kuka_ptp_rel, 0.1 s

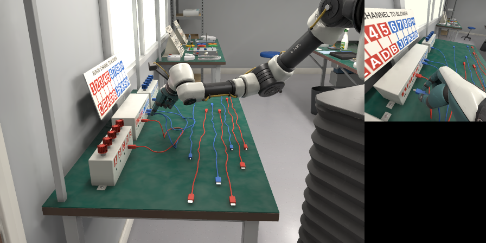R joints 6 43 86 -4 -86 129, 409 -635 113, 45 -27 -85, -51 -86 0, 1, tips 16 34 125, 16 56 126, 6 45 63, -10 43 56, -22 42 51. Torso joints 387. Base. Camera 842 461 507, -42 -84 -35, -89 45 -1

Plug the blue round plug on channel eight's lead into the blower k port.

PTP_REL {A1 0.06, A2 0.01, A3 -0.19, A4 0.05, A5 0.15, A6 -0.03}
GRIP(0.0)
SET_base({forward -1.2, left -3.0, turn_left 0.00})
